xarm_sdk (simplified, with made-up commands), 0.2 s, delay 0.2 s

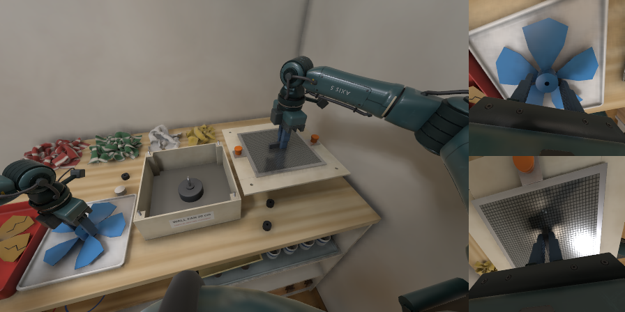R 534 -266 187, 0 0 -100, -100 -1 0, 9. L 464 334 40, 0 0 -100, -48 -88 0, 54. Base. Camera 112 -19 530, 74 -17 -65, -22 -98 0
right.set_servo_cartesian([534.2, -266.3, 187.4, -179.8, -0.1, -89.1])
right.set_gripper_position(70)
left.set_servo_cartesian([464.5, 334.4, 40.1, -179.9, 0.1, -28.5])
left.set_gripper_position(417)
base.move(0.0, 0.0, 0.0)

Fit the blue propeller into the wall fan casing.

right.set_servo_cartesian([533.9, -266.1, 189.1, -179.7, 0.0, -89.2])
right.set_gripper_position(1)
left.set_servo_cartesian([464.8, 334.5, 40.0, -179.9, 0.0, -28.5])
left.set_gripper_position(74)
